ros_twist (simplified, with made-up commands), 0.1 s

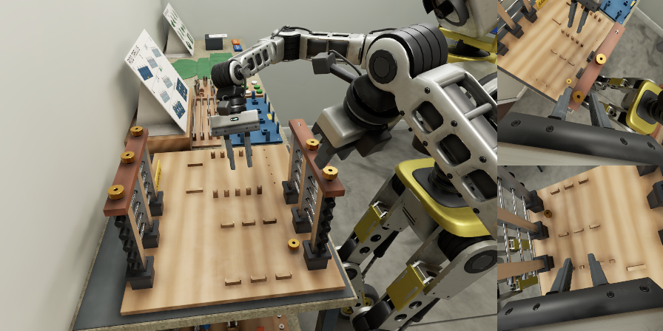R 480 -53 982, -8 45 -89, 100 -1 -10, 30. L 352 168 1134, 9 -47 -88, -93 -35 9, 34. Base. Camera 538 584 1419, -10 -82 -57, -99 12 -1

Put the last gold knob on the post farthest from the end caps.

right_twist: {linear: {x: -0.014, y: 0.152, z: -0.055}, angular: {x: 0.21, y: -0.01, z: 0.64}}
right_gripper: {position: 0.030}
left_twist: {linear: {x: -0.001, y: -0.001, z: -0.004}, angular: {x: 0.41, y: 0.22, z: 0.56}}
left_gripper: {position: 0.034}
cmd_vel: {linear: {x: 0.000, y: 0.000}, angular: {z: 0.00}}
